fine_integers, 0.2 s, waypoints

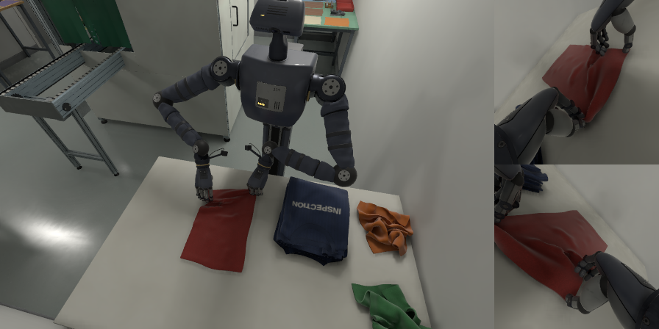R 429 -173 841, 5 3 -100, 88 47 5, 46, tips 15 19 124, 20 80 124, 4 79 125, -12 75 122, -27 77 109. L 351 16 851, 0 0 -100, -98 21 0, 0, tips 16 -38 125, 22 -52 126, 7 -50 126, -12 -47 122, -27 -49 109. Base. Camera 955 220 1767, -61 -24 -75, -36 93 -1
42932,-17291,84126,16066,26692,725,4601,1470,1885,12397,1995,8038,12356,391,7934,12463,-1238,7490,12175,-2739,7685,10914,35080,1647,85098,-19776,24374,14,0,1636,-3813,12534,2170,-5223,12610,699,-4974,12584,-1209,-4664,12191,-2712,-4875,10918,0,0,0

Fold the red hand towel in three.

42944,-17284,84116,16070,26694,718,3238,1570,3185,12196,2095,7438,12456,391,7633,12463,-1251,7353,12181,-2710,7617,10962,35081,1651,85079,-19779,24377,22,0,1965,-7559,10597,1915,-3145,11613,500,-3905,11969,-1208,-4734,12184,-2751,-4952,10917,-3,0,-4
